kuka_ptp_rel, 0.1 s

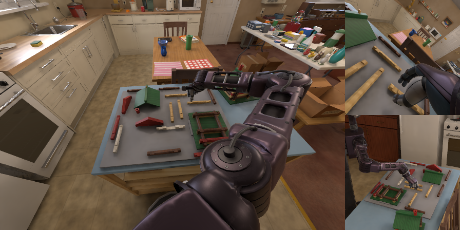R joints 61 95 -77 105 55 -55 66, 404 -507 906, -1 2 -100, 76 -65 -2, 27, tips 13 20 105, 20 59 106, 6 59 105, -8 34 56, -18 33 50. Torso joints 640. Base. Head -45 49. Camera 105 -58 1358, 47 -46 -76, -70 -71 0

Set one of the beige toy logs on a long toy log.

PTP_REL {A1 0.71, A2 -4.41, A3 1.35, A4 -5.42, A5 0.65, A6 -0.96, A7 -2.88}
GRIP(26.9)
